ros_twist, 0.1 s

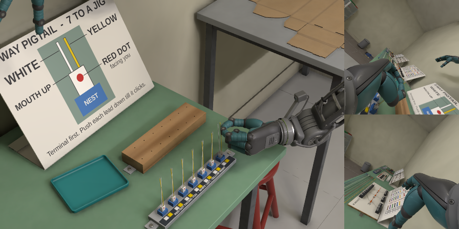R 517 -79 404, 40 7 -91, 90 16 41, 96, tips 15 -12 123, 21 106 124, 4 106 125, -13 107 122. L 172 149 118, 50 -87 -1, -86 -50 -12, 0, tips 18 -39 106, 20 -50 108, 6 -45 62, -10 -43 56. Base. Camera 830 818 941, -47 -61 -64, -79 62 -1

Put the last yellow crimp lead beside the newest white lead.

right_twist: {linear: {x: 0.000, y: 0.000, z: 0.000}, angular: {x: 0.00, y: 0.00, z: 0.00}}
right_gripper: {position: 0.096}
right_thumb: {thumb_x: 0.000, thumb_y: 0.000, thumb_z: 0.000}
right_index: {index_x: 0.000, index_y: 0.000, index_z: 0.000}
right_middle: {middle_x: 0.000, middle_y: 0.000, middle_z: 0.000}
right_ring: {ring_x: 0.000, ring_y: 0.000, ring_z: 0.000}
left_twist: {linear: {x: -0.028, y: 0.034, z: 0.015}, angular: {x: 0.03, y: -0.03, z: 0.00}}
left_gripper: {position: 0.001}
left_thumb: {thumb_x: 0.000, thumb_y: 0.041, thumb_z: 0.001}
left_index: {index_x: -0.005, index_y: -0.056, index_z: 0.001}
left_middle: {middle_x: 0.000, middle_y: 0.005, middle_z: 0.015}
left_ring: {ring_x: 0.000, ring_y: 0.000, ring_z: 0.000}
cmd_vel: {linear: {x: 0.000, y: 0.000}, angular: {z: 0.00}}
